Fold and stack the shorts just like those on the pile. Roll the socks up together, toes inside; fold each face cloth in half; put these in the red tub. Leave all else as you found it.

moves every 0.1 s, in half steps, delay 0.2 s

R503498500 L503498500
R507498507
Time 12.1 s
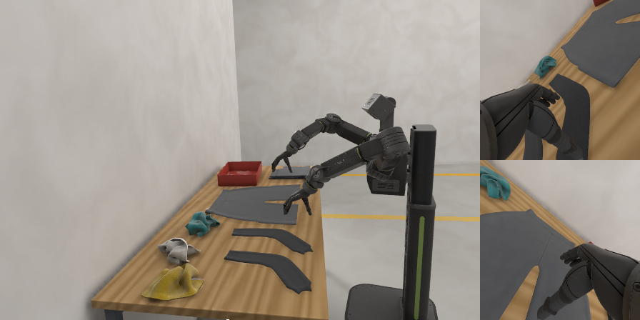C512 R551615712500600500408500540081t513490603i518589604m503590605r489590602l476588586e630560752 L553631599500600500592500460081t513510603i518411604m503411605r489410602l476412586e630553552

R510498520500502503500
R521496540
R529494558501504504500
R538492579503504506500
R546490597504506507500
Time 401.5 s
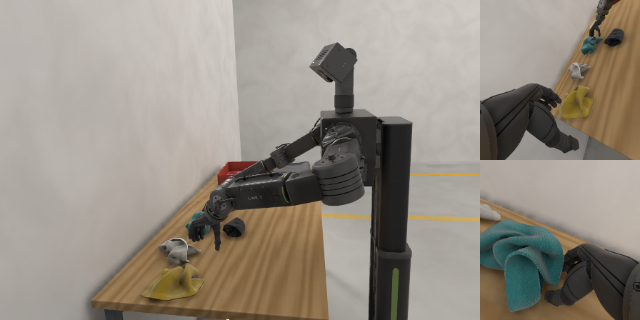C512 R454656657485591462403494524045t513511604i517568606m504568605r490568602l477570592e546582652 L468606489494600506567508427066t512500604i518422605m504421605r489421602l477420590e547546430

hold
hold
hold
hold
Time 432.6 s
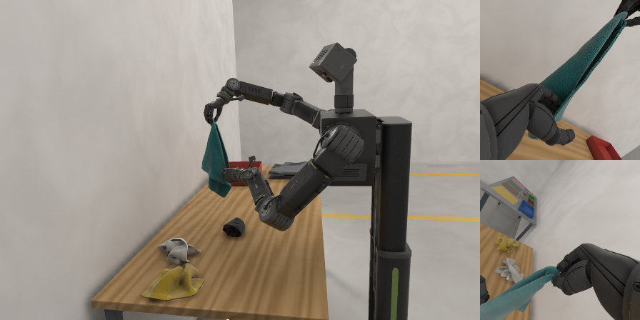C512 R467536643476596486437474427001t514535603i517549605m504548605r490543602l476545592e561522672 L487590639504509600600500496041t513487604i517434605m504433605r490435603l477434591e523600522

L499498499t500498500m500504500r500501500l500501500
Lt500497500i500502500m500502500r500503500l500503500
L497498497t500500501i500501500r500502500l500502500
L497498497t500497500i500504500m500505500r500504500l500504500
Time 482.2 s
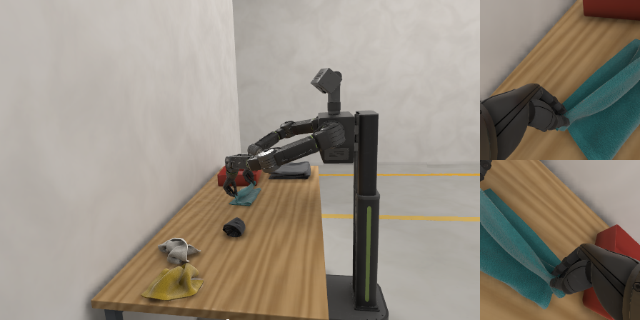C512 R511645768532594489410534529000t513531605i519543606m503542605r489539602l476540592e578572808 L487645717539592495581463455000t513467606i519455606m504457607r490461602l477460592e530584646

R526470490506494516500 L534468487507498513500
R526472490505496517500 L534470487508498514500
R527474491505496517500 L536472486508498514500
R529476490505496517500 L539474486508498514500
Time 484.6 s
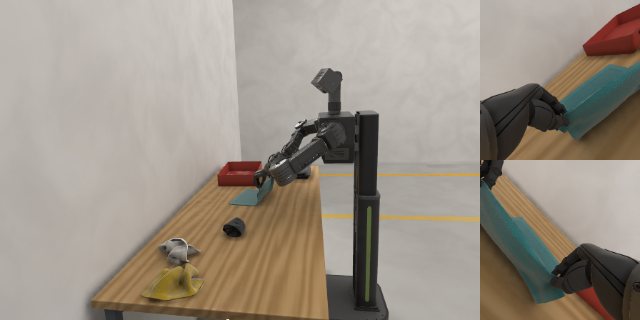C512 R541636760479598503403479513000t514531605i519544606m503543606r489539602l476540592e605575821 L521633707487597521589521459000t513467606i519455606m504457607r490461602l477460592e542592612

R536528492502494517500 L534520490509498516500
R533530491502496517500 L533520491509498516500
R533532491502496517500 L530524491508498514500
R531532493502496517500 L530524491508498514500
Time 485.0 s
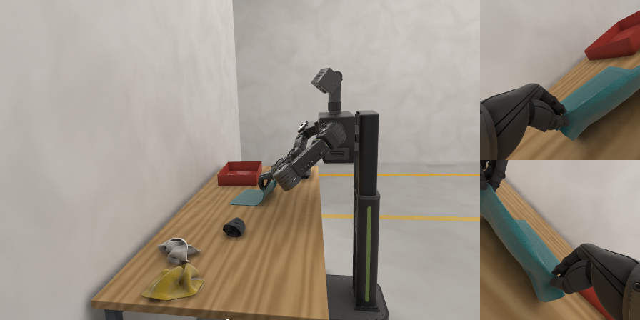C512 R546640758469595503405469510000t514532605i519544606m503543606r489539602l476540592e609579821 L526636705478594525587531461000t513467606i519455606m504457607r490461602l477460592e545596610

R529530493501496516500 L526522493507498513500
R524528494501496513500 L524520494505498512500
R520522495501498510500 L519516494505498509500
R516516496502498509500 L514512495504498507500
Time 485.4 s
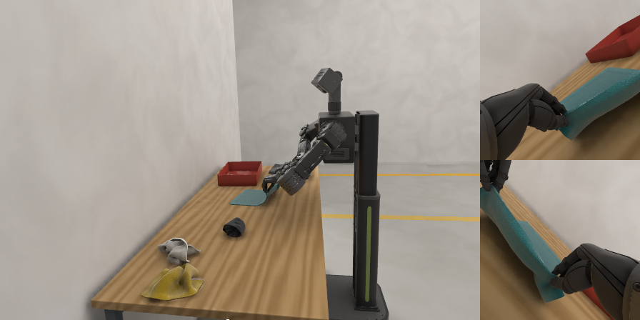C512 R550645757461592503408461507000t514532605i519544606m503543606r489539602l476540592e611583820 L530639704471591528585538464000t513467606i519455606m504457607r490461602l477460592e549601609

L509508498
R506504497 L506504497
hold
hold
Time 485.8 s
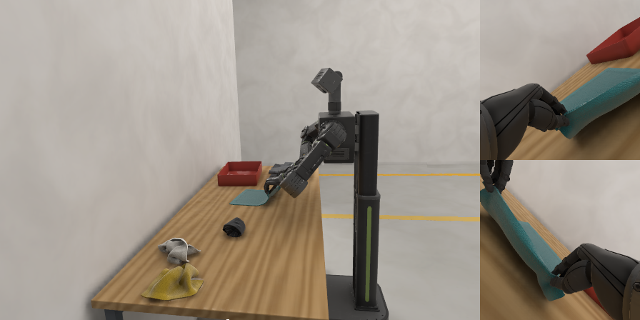C512 R552647757458591504410458506000t514532605i519544606m503543606r489539602l476540592e612585820 L532641704468590529584541465000t513467606i519455606m504457607r490461602l477460592e551603608

hold
hold
hold
L500500500
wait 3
R499498499499500499500 L497498497
R496496496500502497500 L493496495499502499500
R490492493499504496500 L486492491499502496500
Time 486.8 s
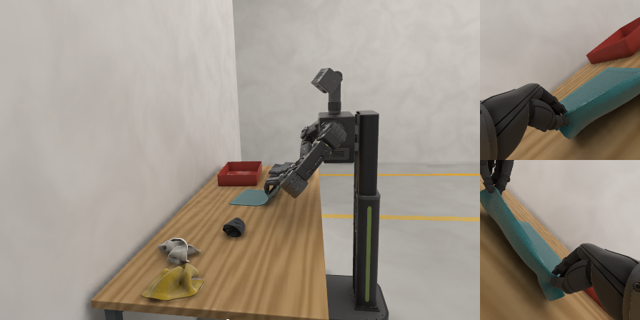C512 R552647757458591504410458506000t514532605i519544606m503543606r489539602l476540592e612585820 L531641704468590529584542465000t513467606i519455606m504457607r490461602l477460592e551603608

R486490491499504493500 L484490488496502493500
R481488488499506490500 L478488485496500490500
R477486486499506487500 L472486485496500490500
R474484486498508486500 L469486485495502488500e484464488
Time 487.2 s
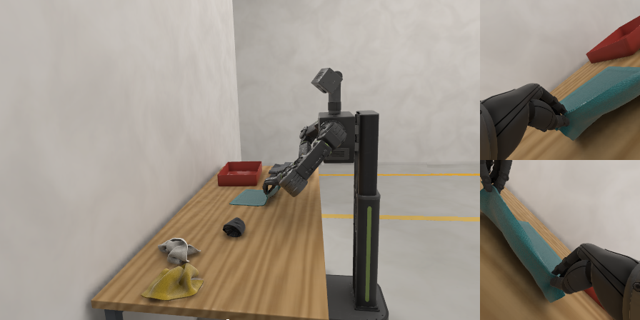C512 R550646756461592504408461509000t514532605i519544606m503543606r489539602l476540592e609585819 L529640703471591528585538464000t513467606i519455606m504457607r490461602l477460592e550600607

R472484488498508486500 L467484487495502488500e482462489
R471484492498510486500 L466484490493502487500e480464494
R470486497498510483500 L465484494493502487500e480466496
R469484504498510483500 L465484500492502486500e477468505
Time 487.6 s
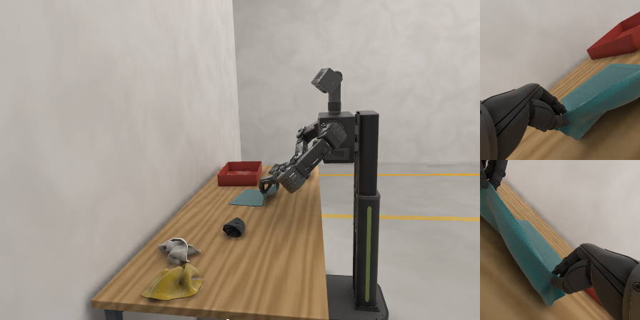C512 R546644754468595504406468513000t514532605i519544606m503543606r489539602l476540592e604585818 L524638701477594526587532462000t513467606i519455606m504457607r490461602l477460592e548595605

R469486507497508481500 L464484506492502483500e474468510
R467486511495508480500 L466484510491502481500e471468519
R467486514495508480500 L466482513491502481500
R467486517495508480500 L466482513491504481500
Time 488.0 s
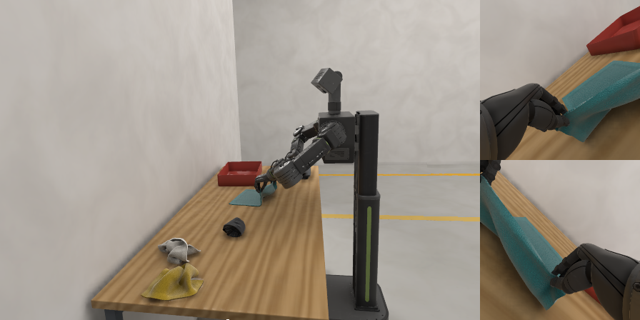C512 R541642755478597504404478518000t514532605i519544606m503543606r489539602l476540592e599583817 L519636701486597522589522460000t513467606i519455606m504457607r490461602l477460592e544590606

R467486517495506480500 L468484513492504483500
R467490517497506481500 L467486511492504483500
R467490517497506481500 L466486513491502484500
R467494517497506479500 L464490514489502483500
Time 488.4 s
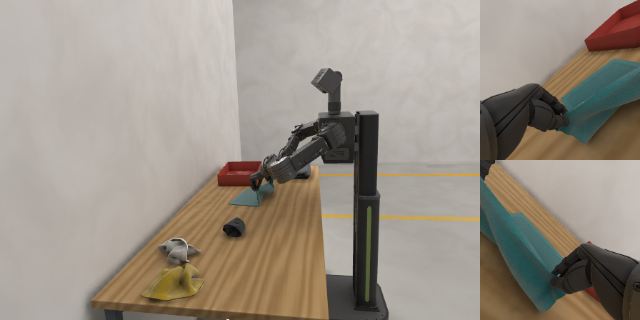C512 R535640757489599502403489522000t514532605i519544606m503542606r489539602l476540592e596580817 L514634703496598518590511457000t513467606i519455606m504457607r490461602l477460592e540586610

R467494517497506479500e473476495 L464492514491502481500
R468498516495506480500 L464496514491502481500
R470500514495506483500 L464498514492504483500
R473502514495506483500 L463502513491504484500
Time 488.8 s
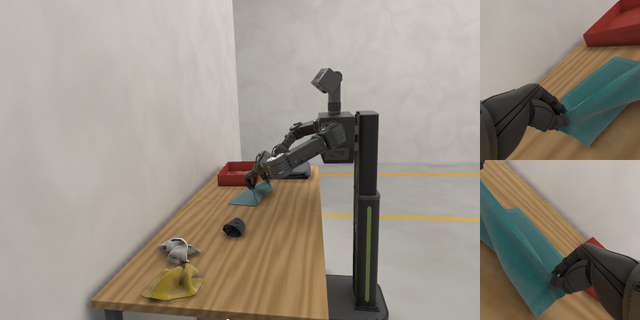C512 R530639759500600500403500526000t514531605i519544606m503542606r489539602l476540592e592576816 L508633706506599513590500456000t513467606i519455606m504457607r490461602l477460592e536583614

R474504513495506483500 L466506513492502486500
R475506515495506483500 L466508513492502486500e482484536
R475508515496506484500 L466510513492502486500
R477510513496504484500 L464512511492502486500
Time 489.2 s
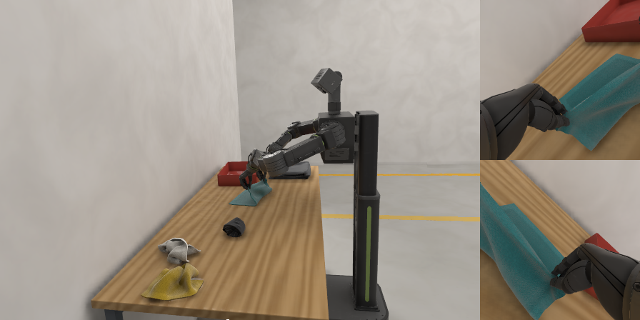C512 R526640761510599496405510528000t514531605i519544606m503542606r489539602l476540592e589575815 L503634708515599508589490455000t513467606i519455606m504457607r490461602l477460592e533581619

R477512513496504484500 L467514511492502486500
R478514512496504484500 L467516511492502486500
R478514512496506484500 L467516511492502486500
R480516513495506483500 L467516511492502486500
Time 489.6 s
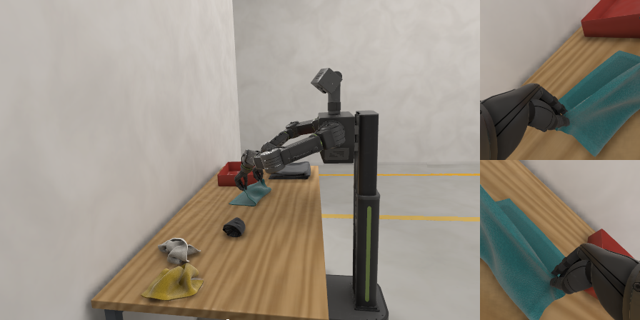C512 R522642763518598494407519530000t514531605i519544606m503542606r489539602l476540592e586575813 L498636710523597504587481454000t513467606i519455606m504457607r490461602l477460592e531579625

R478516515495506483500 L468518510492502486500
R477516513495504486500 L468520510492502486500
R477516513495502486500 L471520510493502487500
R478516512496502487500 L471522510492502488500
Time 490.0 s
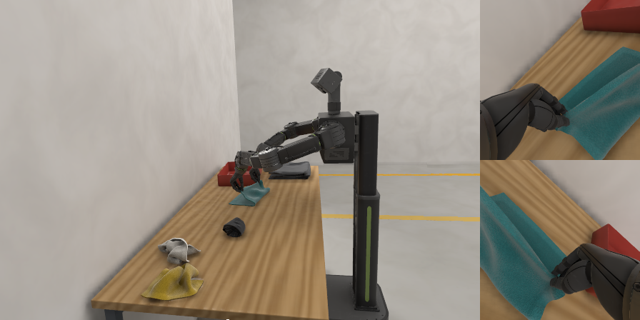C512 R519644764527596490410529532000t514531605i519544606m503542606r489539602l476540592e583575811 L493639712531595500584472454000t513467606i519455606m504457607r490461602l477460592e530580632

R481516512496502487500 L471522510493502490500
R481518512498500489500 L473524509493502490500
R481520512496500490500 L474524507493502490500
R481520512496500490500 L474526507495502491500
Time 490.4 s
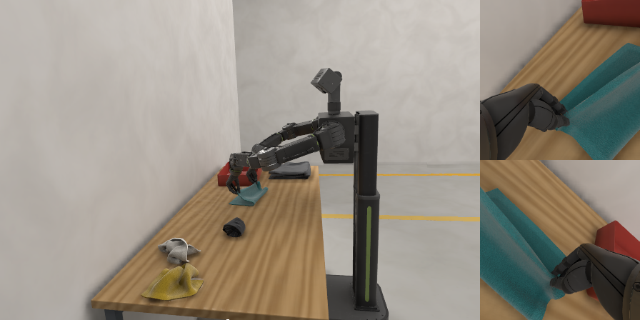C512 R515646766534593487412536532000t513531605i519544606m503542605r489539602l476540592e580576809 L488642714538593496582465454000t513467606i519455606m504457607r490461602l477460592e529581640

R483520511496500490500 L476528506495502491500
R483522511498500489500 L477530508495502491500
R484522509498500489500 L479532506495502491500
R484522509498500489500 L479532506495502491500
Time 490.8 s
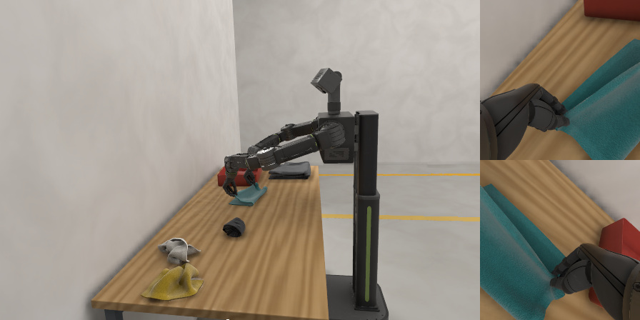C512 R512649767539591485415542531000t514531605i519544606m503542605r489539602l476540592e577578806 L484646716543590493579459454000t513467606i519455606m504457607r490461602l477460592e529583649

R484522509498500491500 L480532505495502491500
R487520509498500491500e481506479 L484528504495502491500
R490518509499500493500 L489526502496502493500
R493516507499500493500 L492522500495502494500
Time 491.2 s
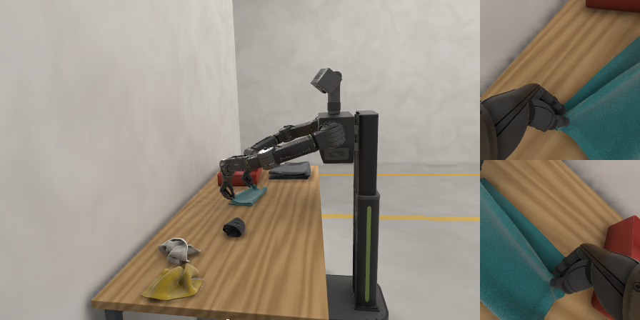C512 R509652768544588483417547530000t514531605i519544606m503542605r489539602l476540592e574579803 L481651717547588491576454455000t513467606i519455606m504457607r490461602l477460592e531584660

R494512505 L496516498
L500510497
R501504504501500499500
hold
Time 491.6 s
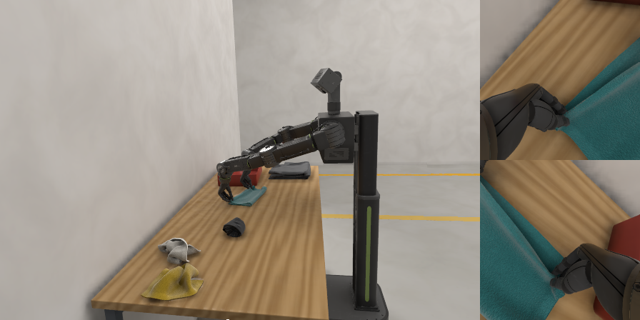C512 R508654769547587482419550529000t514531605i519544606m503542605r489539602l476540592e572580801 L479654718550586489575451455000t513467606i519455606m504457607r490461602l477460592e534584671

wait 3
R503500503t501516494i498491496m501497498r500501500l500501500 Lt501482493i498509496m500506496r499499501l500499500
R501498501t500510497i498495498m501499499r500503500l499504500 L506496495t500488496i498506498m499504498r499498500l500497500
R501496501t499499499i499505500m500508500r500509500l500511500 Lt500501498i499498499m499495498r500493500l499490501
R501494501t499501499i499502499m500504500r500507500l500508500 L505494493t500499499i500501499m499499498r500494500l500495500
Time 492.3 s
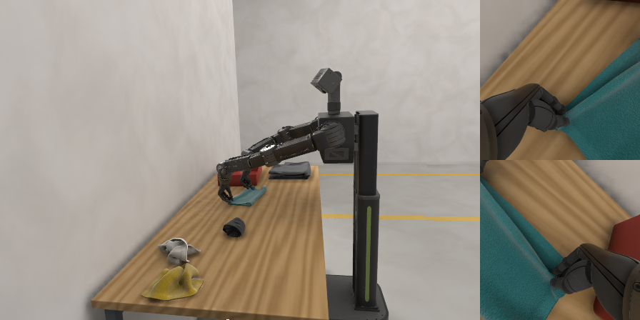C512 R508655769547586482419550530000t513531605i519544606m503542605r489539602l476540592e572580800 L479654718550586489575451455000t513467606i518455606m504457607r489461602l477460592e535584672

R500494503t499495500i499507499m500509500r500508500l501509500 L505494493t500505499i500496499m500493499r500491500l500491500
R500494503t499498500i500503499m500503500l501504500 L506492495500500500500t499502499i500499499m500497499r500496500l500497500
R500492500t499492500i500509499m500507500r500508500l500506500 Lt499508499i499492499m500493500r500492500l500493500
R500492500t500498500i500502500m500502500r500504500l500503500 L506492497t499502500i500497500m500498500r500497500l500497500
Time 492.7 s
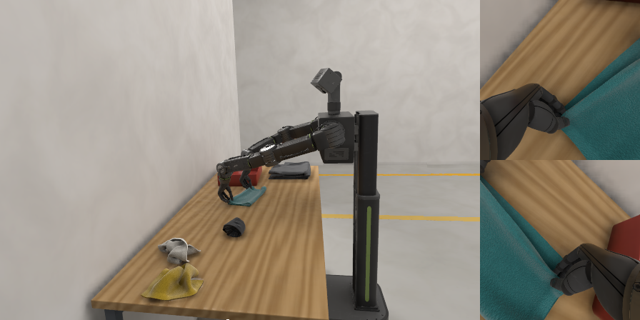C512 R507654769547586482419550530008t513529605i517550605m503550605r489548602l477550592e572580800 L479654718550586489575451455004t513469605i518452605m503452605r489453602l477451592e534584671

R499492499t500493500i500506500m500506500r500508500l500507500 L506492497t500507500i500493500m500493500r500492500l500494500
R500490500501500501500t500498500i500501501m500502500r500503500l500504500 L506490497t500503500i500497500m500497500r500496500
R503482497504498510500t500492500i500507500m500507500r500508500l500508500 L507482493502498509500t500508500i500492500m500491500r500491500l500492500
R504472496506498519500t500498500i500501500m500502500r500502500l500502500 L512472492506498519500t500503500i500498500m500498500r500497500l500496500
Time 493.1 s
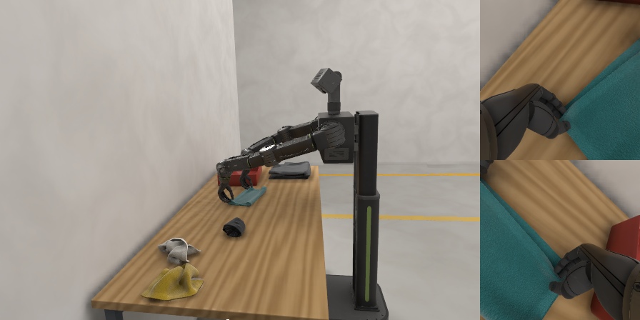C512 R507653769547586482419550530019t513524605i518555605m503555605r489555602l477556592e572579800 L479653718550586489575451455015t512475604i518447605m503447605r489446602l477446592e534583670

R507464496507496526500t500493500i500506500m500507500r500507500l500507500 L518464487509496524500t500507500i500493500m500493500r500493500l500492500e471492377
R507460493510496529500t500499500i500501500m500501500r500501500l500501499 L520458487512496527500t500502500i500498500m500498500r500498500l500497500e478484387
R509460495510496529500t500494500i500507500m500506500r500506500l500507499 L520458487513496529500t500507500i500493500m500493500r500493500l500493500e484480403
R509460498511498530500t500499500i500501500m500501500r500501500l500501500 L520460490513496529500t500503500i500498500m500498500r500498500l500498500
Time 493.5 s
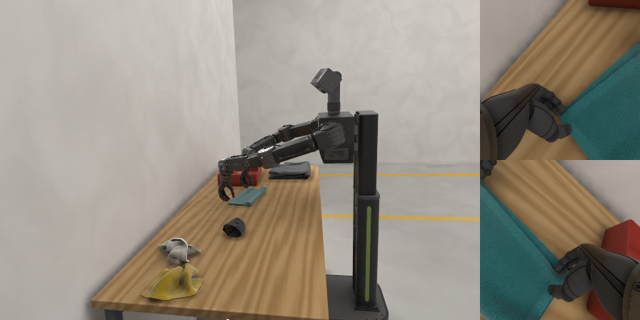C512 R507649769539591486414541530029t512519605i518560605m503560605r489561602l477562592e575577805 L479649717541591491580459455027t512481604i518441605m503441605r489440602l477438592e530582654

R509460498510498532500t500493500i500506500m500507500r500507500l500507500 L519460488513496529500t500507500i500493500m500493500r500493500l500493500
R507460496510496532500t500498500i500501500m500501500r500501500l500501500 L517460489512496527500t500502500i500498500m500498500r500498500l500498500
R507460496509496530500t500494500i500506500m500506500r500506500l501505500 L517460489512498527500t500506500i500494500m500494500r500495500l500495499
R507460496510496529500t500499500i500501500m500501500r500501500l500501500 L517458489512498527500t500502500i500498500m500498500r500499500l500499499
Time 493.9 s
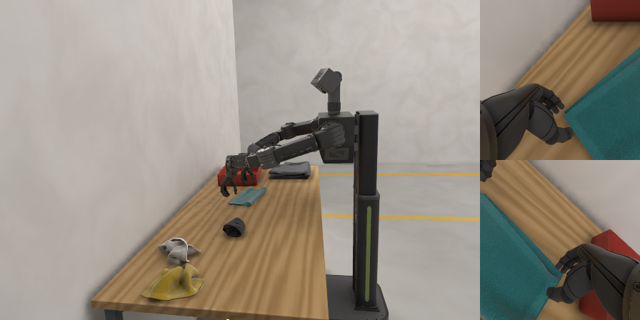C512 R508643769523597492408525531038t512514605i518564605m503565605r489565602l476567592e580574809 L481643716526596498586476455039t512486604i518435605m503435605r489434602l477432592e528579641

R507460496510496529500t500495500i500505500m500505500r500505500l501503500 L517458489513498529500t500505500i500496500m500496500r500496500l500496500
R507462496510498529500l500503500e519490515 L516460491512496527500l500498500
R507472496506498521500 L513470493509498522500l500498500
L507482496505498512500
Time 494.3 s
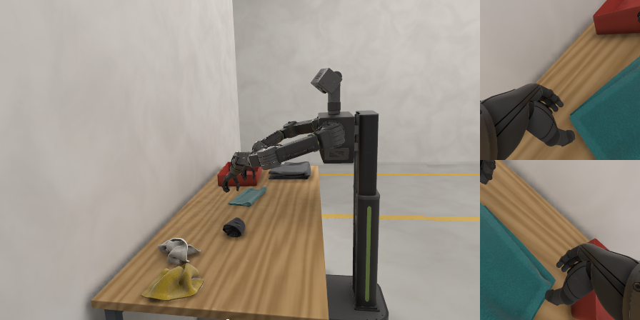C512 R508637769508600498405508530045t512511605i518568605m503568605r489569603l477570592e584573812 L483637714511599505589492455046t512490604i518431605m503431605r489431602l477428592e529578632

Ll500499500
R501498499501500501500 L501498499
hold
hold
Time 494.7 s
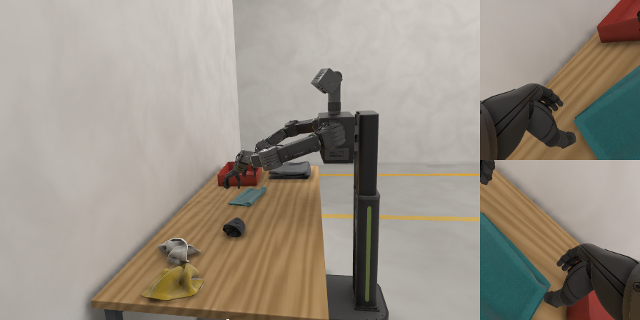C512 R508635769500600500404500529050t512508605i518570605m503570605r489571602l477573592e585572813 L484634714504600508590500456049t512492604i518430605m503430605r489429602l477427592e530578630

R501496499
R501488499e497490497 L503488500e498486504
R501472499e497474497 L501472499e498470504
R501452499e499454499 L501452499e498452504
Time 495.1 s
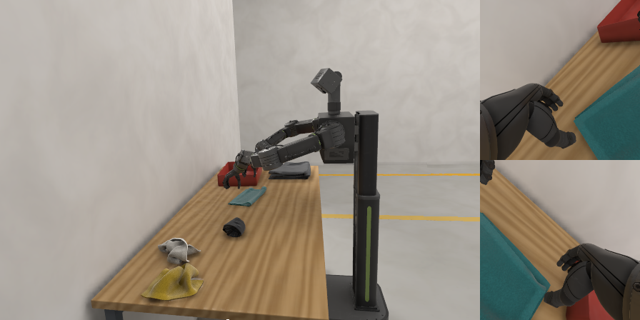C512 R508634769500600500404500529050t512508605i518570605m503570605r489571602l477573592e585572813 L484634714504600508590500456050t512492604i518430605m503430605r489429602l477427592e530578630

R503438497e499442499 L501438499e499442501
R503430497e497438500 L503430497e499436501
R503432497e499438499 L504430499e499438501
R501442499e499442499 L501442499e500442503
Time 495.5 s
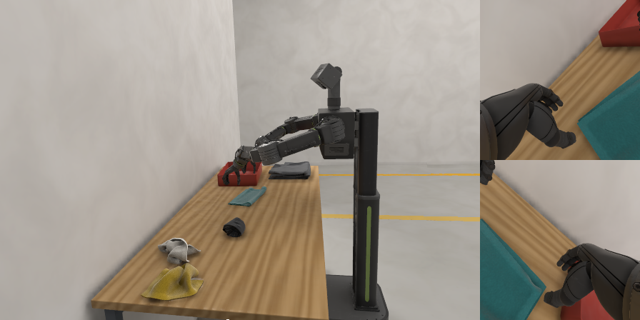C512 R508626769500600500404500529050t512508605i518570605m503570605r489571602l477573592e585564813 L484625714504600508590500456050t512492604i518430605m503430605r489429602l477427592e529569630

R501458499e497454497 L501460499e501456504
hold
hold
hold
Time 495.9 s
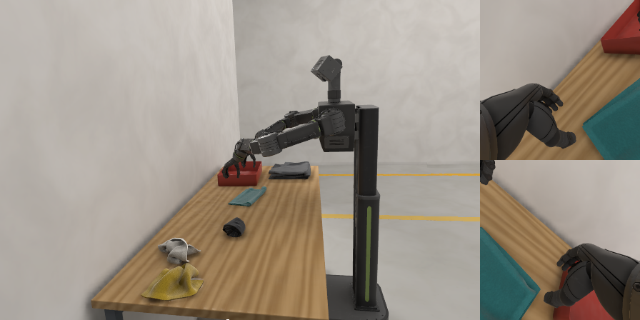C512 R508619769500600500404500529050t512508605i518570605m503570605r489571602l477573592e585556813 L484618714504600508590500456050t512492604i518430605m503430605r489429602l477427592e529562630

hold
hold
R503498500 B500501500
B500507500
B500514500
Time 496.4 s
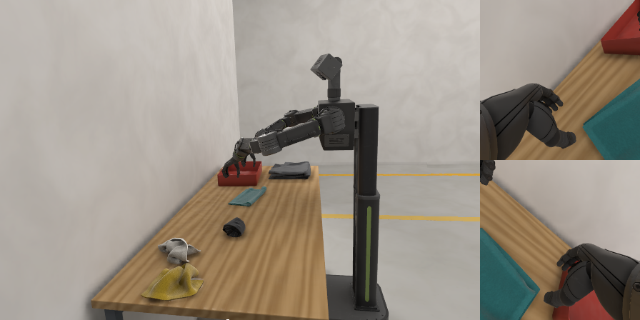C512 R508618769500600500404500529050t512508605i518570605m503570605r489571602l477573592e585556813 L484618714504600508590500456050t512492604i518430605m503430605r489429602l477427592e529561630

B500522500
B500530500
B500537500
B500543500
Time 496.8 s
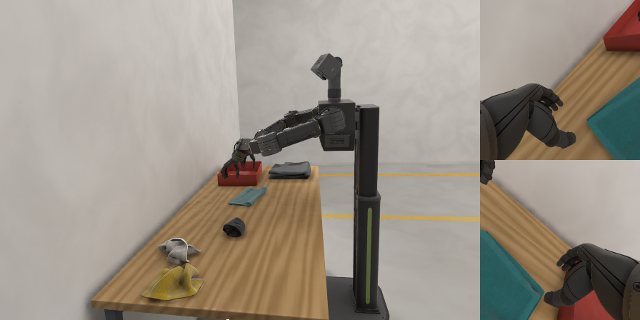C512 R506619761500600500404500529050t512508605i518570605m503570605r489571602l477573592e583556804 L482618706504600507590500456050t512492604i518430605m503430605r489429602l477427592e528561621

B500548500
R501498499 B500553500
B499558500
B499563500
